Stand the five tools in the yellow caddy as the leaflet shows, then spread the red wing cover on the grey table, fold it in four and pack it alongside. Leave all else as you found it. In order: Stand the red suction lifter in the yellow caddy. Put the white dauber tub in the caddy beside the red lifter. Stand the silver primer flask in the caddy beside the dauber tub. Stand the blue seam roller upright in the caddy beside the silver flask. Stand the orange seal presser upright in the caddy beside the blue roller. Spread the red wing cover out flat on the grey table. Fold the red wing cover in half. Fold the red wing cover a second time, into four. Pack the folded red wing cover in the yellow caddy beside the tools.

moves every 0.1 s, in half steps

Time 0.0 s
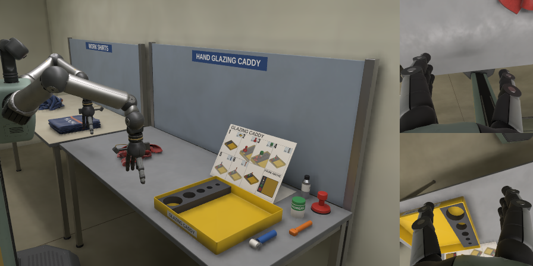C517 R433649580499600500456499590126t500425645i523574647m500574647r477574647e364547564 L329652752500600500545500411126t500576645i523426647m500426647r477426647e272554790

R498498500 L498498500
R498494500 L498494500
R496482502e504484504 L498484502e502486500
R496466502e504468502 L498468502e502468500
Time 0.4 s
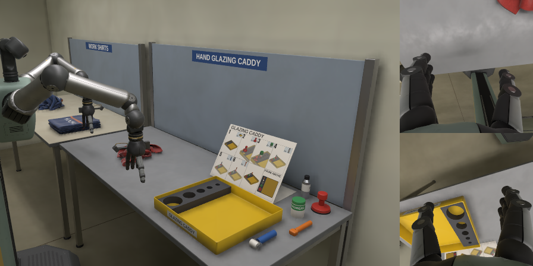C517 R433647580499600500456499590126t500425645i523574647m500574647r477574647e364546564 L330649752500600500545500411126t500576645i523426647m500426647r477426647e272552790

R496452502e504458504 L496456500e502458500
R496444500e501454506 L496446500e500454498
R498450500e501458506 L498452502e500458498
R498458500e504462504 L498458502e502462500
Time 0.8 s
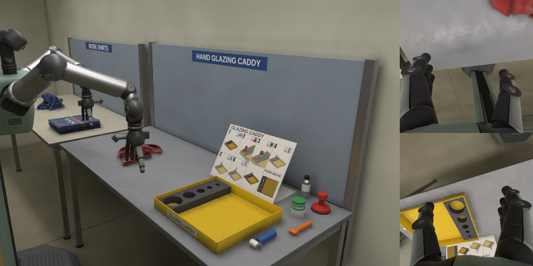C517 R432636580499600500456499590126t500425645i523574647m500574647r477574647e363536564 L329639752500600500545500411126t500576645i523426647m500426647r477426647e271543790

R498460500e504462504 L496460500e504462500
R498458502e504460504 L498462500e504460500
R496456502e504460504 L498460500e504460498
R496458502e504462504 L496460500e502462500
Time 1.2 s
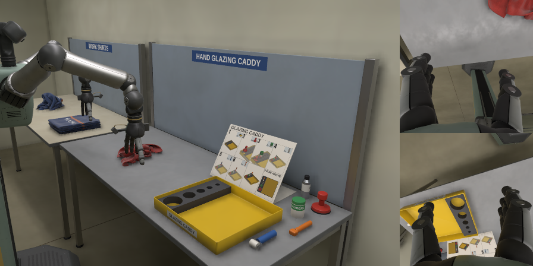C517 R433629580499600500456499590126t500425645i523574647m500574647r477574647e363527564 L330631752500600500545500411126t500576645i523426647m500426647r477426647e271534790

R496460500e504462504 L496460502e502462500
R496468500e508466503 L496470502e506466501
R498482500e508480503 L498484500e508478501
Re506494505
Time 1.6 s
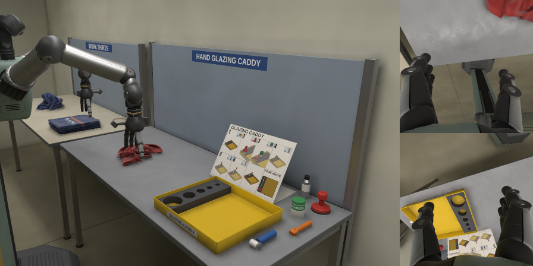C517 R433622580499600500456499590126t500425645i523574647m500574647r477574647e364520564 L329625752500600500545500411126t500576645i523426647m500426647r477426647e272527790

R498500500
hold
hold
hold
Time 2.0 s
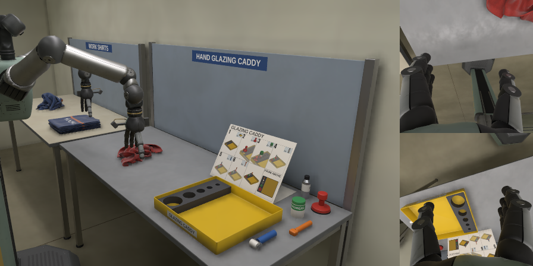C517 R433623580499600500456499590126t500425645i523574647m500574647r477574647e364520564 L329625752500600500545500411126t500576645i523426647m500426647r477426647e272527790

B501498500
B502494501
B504489502
B506484503
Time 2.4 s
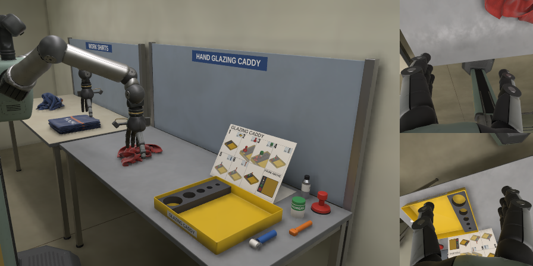C517 R435622579499600500455499589126t500425645i523574647m500574647r477574647e366520562 L331625751500600500546500411126t500576645i523426647m500426647r477426647e273527789

B508479503
B510474504
R498500498 B512470505
B514465505
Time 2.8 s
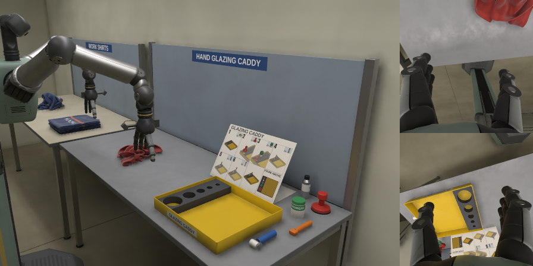C517 R446622572499600500454499589126t500425645i523574647m500574647r477574647e376520556 L340625743500600500547500412126t500576645i523426647m500426647r477426647e281527781

B515461506
B517457507
B519453508
B520449508
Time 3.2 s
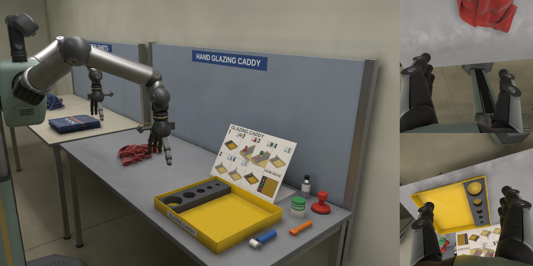C517 R463622563499600500452499588126t500425645i523574647m500574647r477574647e393520545 L353625730500600500549500413126t500576645i523426647m500426647r477426647e293527768

B521445508
B522443509
B524440510
B524439510
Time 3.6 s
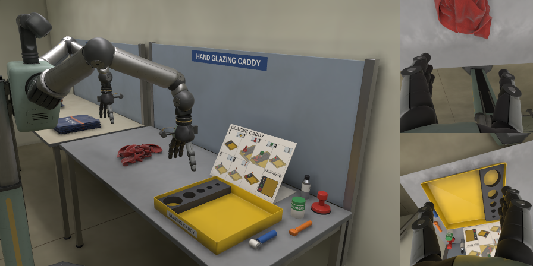C517 R486623550499600500450499586126t500425645i523574647m500574647r477574647e416520531 L372625714500600500551500414126t500576645i523426647m500426647r477426647e310527751

B525436510
B526434510
B526434510
B526432511
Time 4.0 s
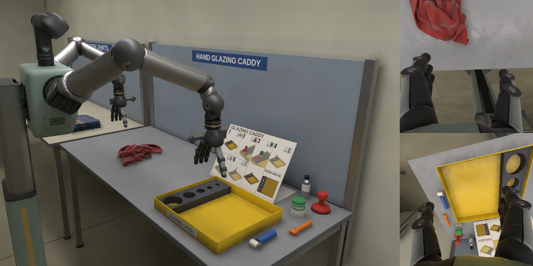C517 R510622538499600500447499585126t500425645i523574647m500574647r477574647e443520515 L391625699500600500553500415126t500576645i523426647m500426647r477426647e330527732

B526432511
B527432511
B527432511
B527433510
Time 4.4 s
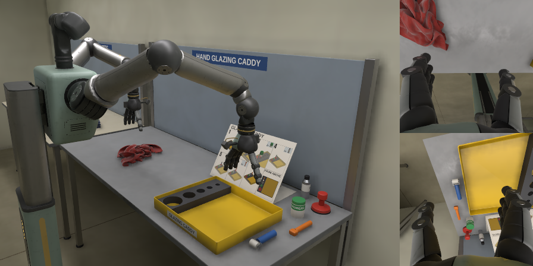C517 R541623523499600500444499583126t500425645i523574647m500574647r477574647e471520500 L416625680500600500557500418126t500576645i523426647m500426647r477426647e351527713

B527433510
B526436510
B525437510
B523439510
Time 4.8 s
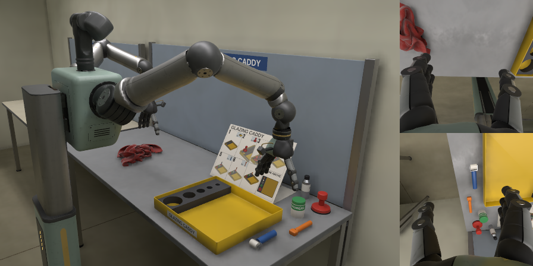C517 R568623512499600500442499581126t500425645i523574647m500574647r477574647e499520486 L438625665500600500559500419126t500576645i523426647m500426647r477426647e373527695

B523441510
B522445509
B520448508
B518451507
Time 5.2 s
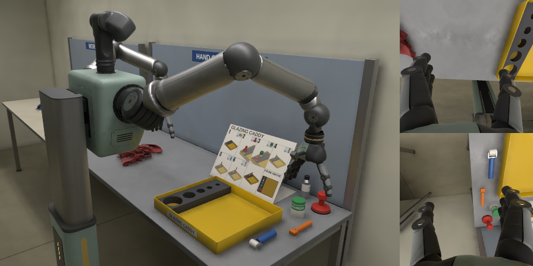C517 R591623503499600500439499580126t500425645i523574647m500574647r477574647e524520475 L457625652500600500561500421126t500576645i523426647m500426647r477426647e391527681

B518454507
B516459507
B514464506
B513468505
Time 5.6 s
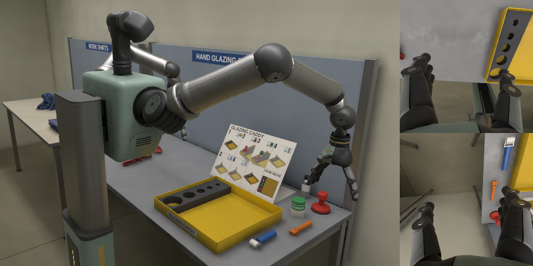C517 R608623496499600500438499578126t500425645i523574647m500574647r477574647e542520467 L471625643500600500563500422126t500576645i523426647m500426647r477426647e405527670

B511472504
B509477504
B507482503
B505487502
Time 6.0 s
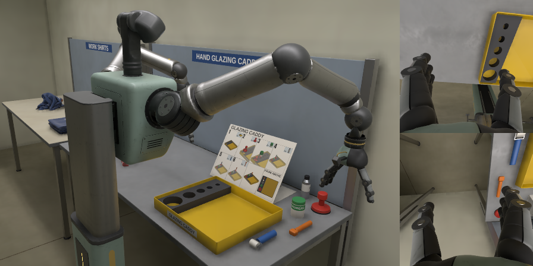C517 R617623493499600500437499578126t500425645i523574647m500574647r477574647e553520463 L479625639500600500564500423126t500576645i523426647m500426647r477426647e413527664

B503492501
hold
hold
hold
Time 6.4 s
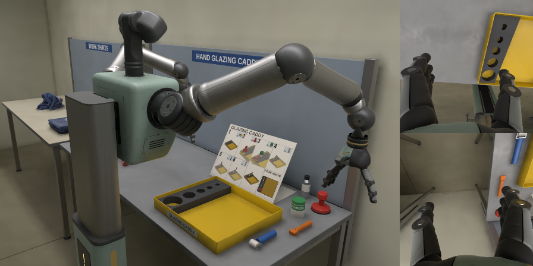C517 R618622493499600500437499578126t500425645i523574647m500574647r477574647e555520462 L480625639500600500564500423126t500576645i523426647m500426647r477426647e415527663

hold
R498498496
R499498492502502500500
R497496488502506500500
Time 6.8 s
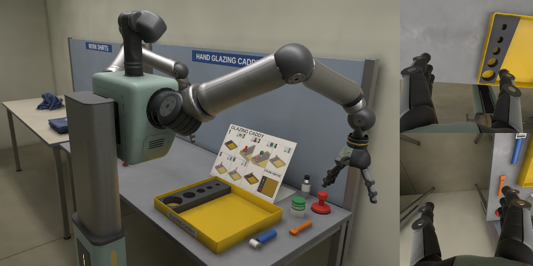C517 R618622492499600501438498578126t500425645i523574647m500574647r477574647e554520461 L480625638500600500564500423126t500576645i523426647m500426647r477426647e415527663

R496494482504508498500
R494492479504510498500
R492494477504510500500e491500485
R493494473506512501500e490498481
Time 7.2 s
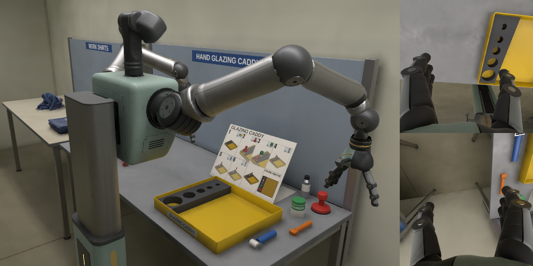C517 R618622488499600504444496583126t500425645i523574647m500574647r477574647e553521456 L480625638500600500564500423126t500576645i523426647m500426647r477426647e415527663

R491496471508514501500e487504473
R489498471510516501500e485510466
R485502470510518501500e485512464
R483504472510518503500e485514464
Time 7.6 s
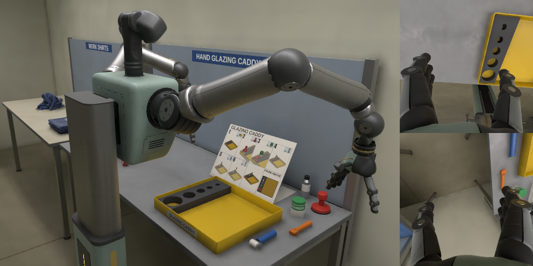C517 R615622481499599512455489589126t500425645i523574647m500574647r477574647e549523448 L480624638500600500564500423126t500576645i523426647m500426647r477426647e415527663

R480508476512518503500e486520462
R480512480514518503500e484526460
R475518484516518506500e482528460
R473522491517518508500e484534462
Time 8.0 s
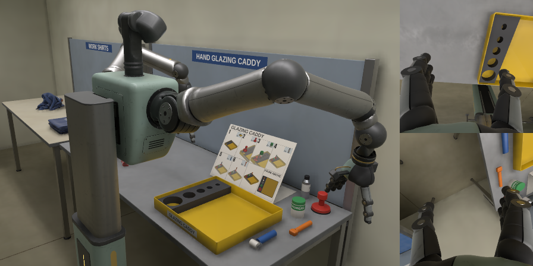C517 R612625478498598521467479592126t500425645i523574647m500574647r477574647e544528439 L480625638500600500564500423126t500576645i523426647m500426647r477426647e415527663

R472524501519518508500e486540462
R471528511519516510500
R468532523521516510500
R466534535521514512500
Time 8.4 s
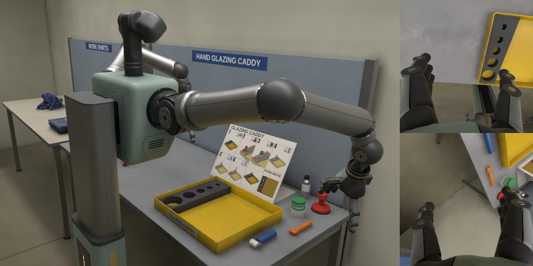C517 R605633482494592538482461590126t500425645i523574647m500574647r477574647e541537431 L480625638500600500564500423126t500576645i523426647m500426647r477426647e415527663

R465532547523510514500e498558480
R466530557523508514500e503566486
R465526571523506514500e505566490
R464524583521504514500e510564497
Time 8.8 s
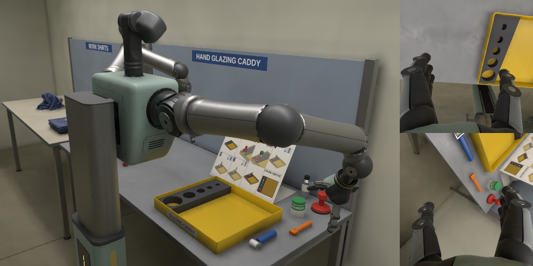C517 R598639496487583554493445583126t500425645i523574647m500574647r477574647e541550427 L480625638500600500564500423126t500576645i523426647m500426647r477426647e415527663

R465518589521502512500e511564507
R469512593519498510500
R479506594514496503500
R494504586507496495500e524546524
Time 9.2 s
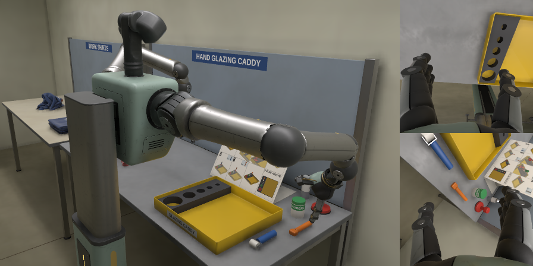C517 R593642516482576563495436576126t500425645i523574647m500574647r477574647e544563429 L480625638500600500564500423126t500576645i523426647m500426647r477426647e415527663

R504498583503494486500e529540529
R512492582500492482500e529528535
R514488582498494480500e532526539
R516480584496492478500e534520546
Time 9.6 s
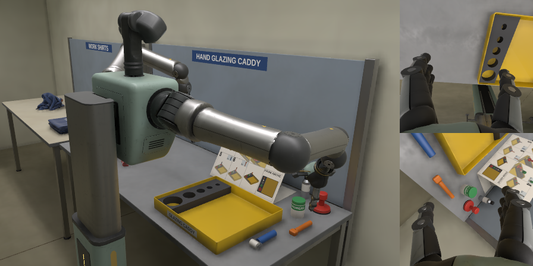C517 R596640535489578562482437576126t500425645i523574647m500574647r477574647e550569436 L480624638500600500564500423126t500576645i523426647m500426647r477426647e415527663

R509480575494492477500e532510543
R504480565492490479500e530504543
R493488552490488483500e530498543
R486494537487488487500e528492541
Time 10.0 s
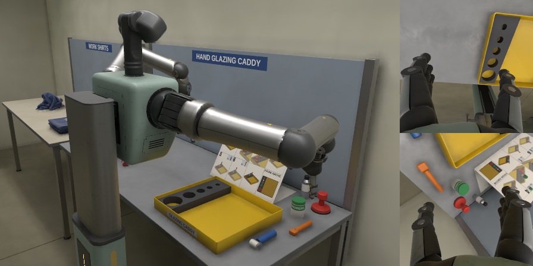C517 R597638548495583555467446578126t500425645i523574647m500574647r477574647e557570445 L480625639500600500564500423126t500576645i523426647m500426647r477426647e415527663

R485498527483486488500e524486541
R486498519481486488500e526482543
R490494515481486488500e524478543
R493492509481488486500e520478538
